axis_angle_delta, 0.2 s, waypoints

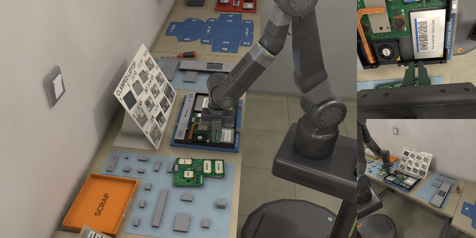R 376 165 856, 0 0 -100, -95 -33 0, 7. Base. Camera -28 1139 1744, 40 -69 -60, -87 -48 -2

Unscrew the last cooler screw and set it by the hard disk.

position: -0.1 0.0 -0.3; gripper: 0.7
base: 0.0 0.0 0.0
